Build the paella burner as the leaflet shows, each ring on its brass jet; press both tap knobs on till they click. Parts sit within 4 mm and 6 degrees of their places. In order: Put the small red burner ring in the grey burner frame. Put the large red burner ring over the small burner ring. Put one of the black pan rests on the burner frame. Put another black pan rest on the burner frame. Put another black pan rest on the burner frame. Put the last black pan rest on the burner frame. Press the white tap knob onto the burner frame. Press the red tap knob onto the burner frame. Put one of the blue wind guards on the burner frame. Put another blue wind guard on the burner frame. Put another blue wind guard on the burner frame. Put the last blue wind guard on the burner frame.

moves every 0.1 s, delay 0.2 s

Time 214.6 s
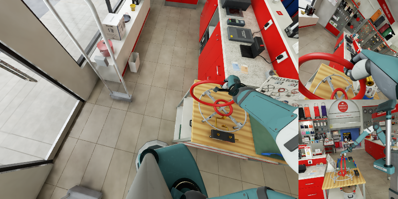C566 R610631329512597523550474582000t515550620i520555625m504546620e556535229 E577566

R538505513500504499500
R538504512500504499500m501495497
R538504511500504499500
R539505510500503498500t500522487
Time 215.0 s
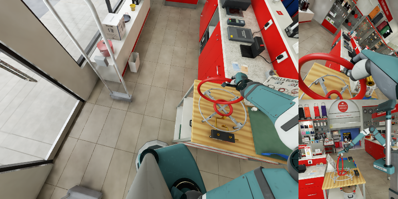C566 R625634335513597522555475580000t514550620i520555625m504546620e563541237 E577566

R539505509500503498500m499496498
R540504509500504499500
R540504508500504499500
R539504506500504499500m501494497
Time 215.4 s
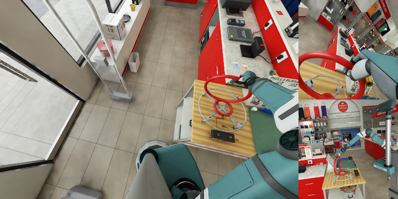C566 R644637341516597520559475577000t514550620i520555625m504546621e574551245 E577566

R540504505500504499500
R540504505500503498500
R540504504500503498500m499497498
R539504502500504499500t500523486
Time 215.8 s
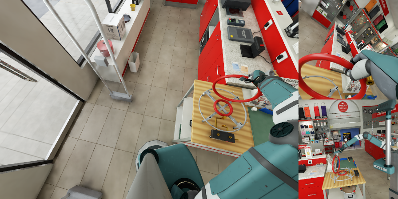C566 R659640343517597518562475574000t517549620i521555625m506546621e581559248 E577566

R538505502500503499500t498522487
R532509500500503499500m499496498
R520514499
R508515496m500495498
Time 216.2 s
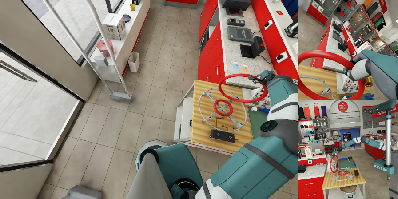C566 R677644345519597516566475571000t515550620i520555625m505546620e592576253 E577566

R497511492m501494497
R491507488t500521488
R486503484m500495497
R483503479500500500500m500496498
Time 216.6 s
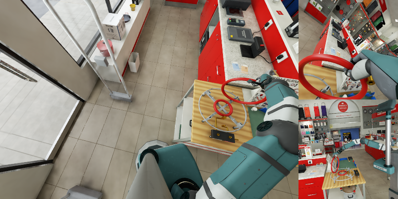C566 R678651342520597516566475570000t515550620i520555625m505546621e592576252 E577566

R479505474499500500500m500495497
R477508472498500501500m501494497
R476510471
R476513471498500501500m502494496
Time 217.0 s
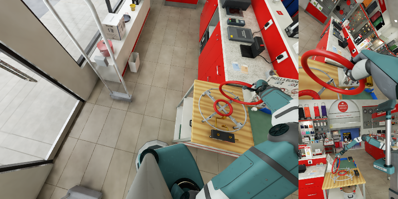C566 R671653334520597516566475570000t514550620i520554625m503546620e589567249 E577566

R477516471498500502500
R478519472497500502500
R479521473497500502500
R480523475497501503500m502494497
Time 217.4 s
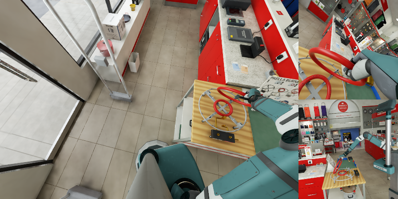C566 R660660321519597514567477571000t514550620i520554625m503545620e586559244 E577566

R480525476497501503500t498520489i499478488m502495498
R481527477497500502500
R483529478497500502500m501495498
R485530480497501503500m499496498
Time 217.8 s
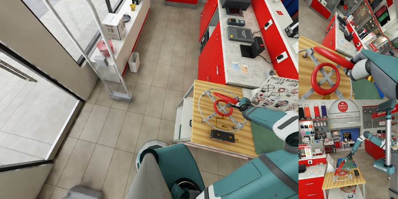C566 R651671311515598510568482572000t515550620i521554625m505546621e585557243 E577566

R486532482497501503500i497477488
R486533484497500503500t496520488m500496498
R488535486497500503500
R490536488497500503500
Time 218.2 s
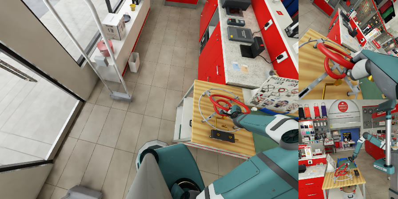C566 R645685302512599505568488572000t515550620i522553625m505546621e587561244 E577566

R491535490497500503500t499521488
R493532492497500503500
R495527494498500502500
R496521496499500501500
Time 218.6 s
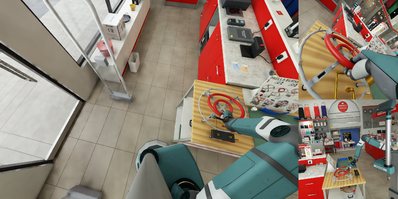C566 R640703297506600500569496572000t515551620i522553625m505546621e593571249 E577566

R497515497499500501500
R498509498499500501500t498520488i497477488
R498503498t499520488
Rt498520488
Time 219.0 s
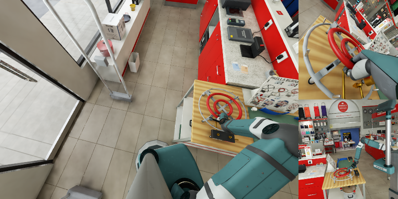C566 R639710296505600498569498572000t515551620i522553625m505546621e594576250 E577566

hold
hold
R497497499501502501500
R496496499503504502500
R496497499502503501500
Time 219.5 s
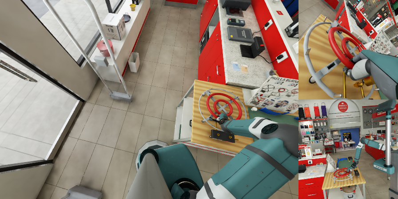C566 R639711296504600498570498572000t515551620i522554625m505546621e595577250 E577566

hold
Rt499520489
hold
R497498498500501500500
R496497497501502501500
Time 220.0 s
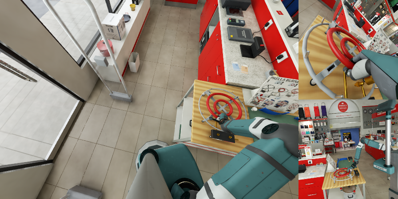C566 R638710296502600500572498569000t515551620i522554625m505546621e594577250 E577566

R496496497502504501500
R496497497502503501500
Ri497475487
hold
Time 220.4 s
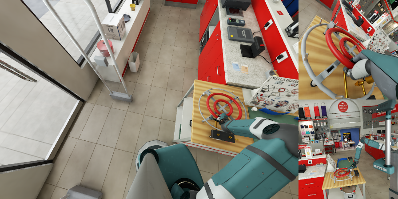C566 R638710296500600502575499567000t515551620i522554625m505546621e594576250 E577566

hold
R495499497501501500500
R494501496502503501500
R494503496502503501500
R494504496m500494497
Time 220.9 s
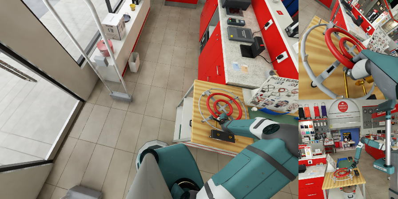C566 R638710296499600503576499565000t515551620i522554625m505547621e594576250 E577566

R494504496501501500500
R499497499500500500500t500519489
Rm501494497
hold
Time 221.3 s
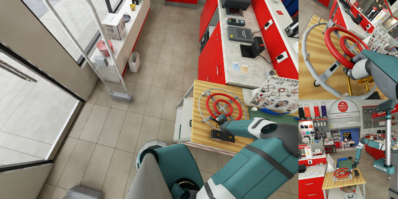C566 R637712296497600504577500563000t514551620i522553625m504546621e595578251 E577566

hold
Rm500495498
Ri497475487
R499499499t500514493i497482492m500497499
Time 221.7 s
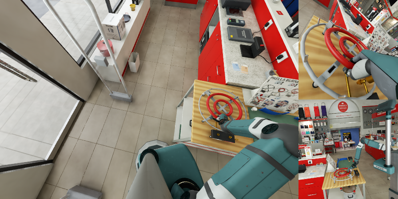C566 R638711296498600504577499564000t515551620i522553625m505546621e595577250 E577566

Rt501504498i499495498m500499499
Rt501498500i500501500m501502500
Rt500496500i500503500m501504500
Rt500494501i500504499m501506501
Rt499477503i499516499m500518502
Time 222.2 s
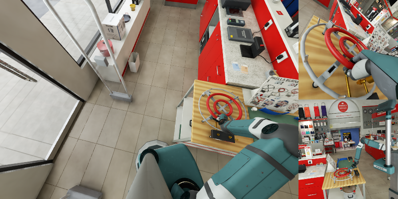C566 R638711296498600504577499564000t516550620i523557626m505546620e595577250 E577566

Rt498472504m500526504
Rt498475503i498509500m499525503
Rt500490501m499512502
Rt500498501m499500501
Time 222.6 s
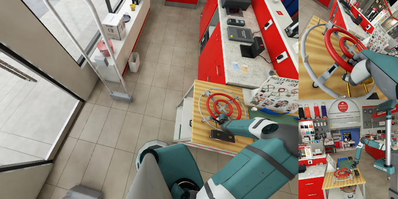C566 R638711296498600504577499564026t515528623i522571625m505568623e595577251 E577566

Rm500495501
hold
hold
hold
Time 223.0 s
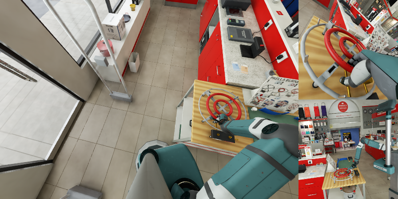C566 R638711296498600504577499564033t515523624i521571625m504572625e595577250 E577566

R500495500
R500490500
R500485500
R500483500
R500481500
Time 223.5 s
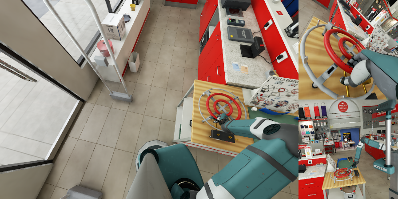C566 R638709296498600504577499564033t515523624i521571625m504571625e594575250 E577566

R499481498
R501479496
R505479492499501500500
R514489479498503500500
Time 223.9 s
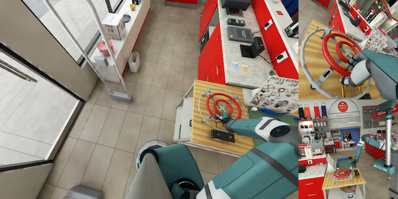C566 R638700296498600504577499564033t515523624i521571625m504571625e591567247 E577566

R521500467498504499500
R519506468498504499500
R514506476498503499500
R508503487
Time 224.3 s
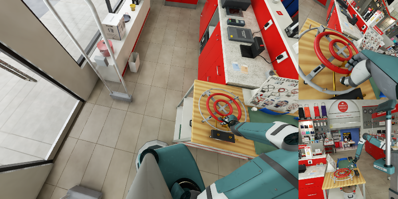C566 R643696287499600502579500561033t515523624i521571625m504571625e593564242 E577566

hold
hold
hold
R500501499
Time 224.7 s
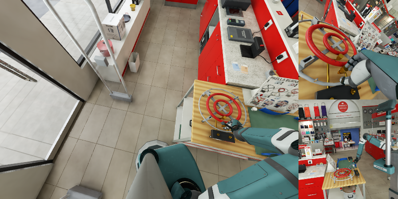C566 R647697281500600500581500559033t515523624i521571625m504571625e596565239 E577566

R500503499
R500504500
R500505500
R500505500
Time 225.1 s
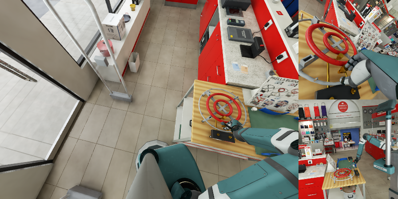C566 R647698281500600500581500559033t515523624i521571625m504571625e596565240 E577566

R500505500
R500505500
R500506500
R500505500
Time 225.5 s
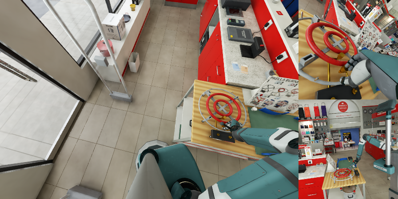C566 R647701281500600500581500559032t515523624i521571625m504570625e597567240 E577566

R500504500
R500504500
hold
hold
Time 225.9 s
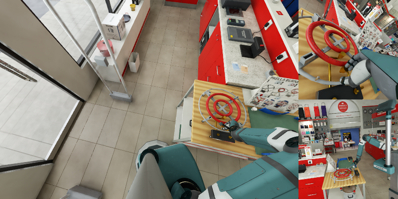C566 R647703281500600500581500559032t515523624i521571625m504570625e598569241 E577566

hold
R500494499
R500489499
R499484499500500501500
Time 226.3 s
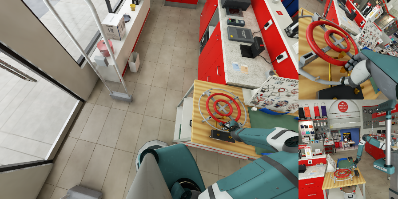C566 R647702281500600500581500559032t515523624i521571625m504570625e597568241 E577566

R497480502501501501500
R488482515504502502500
R477488529508504503500
R470495536511505504500
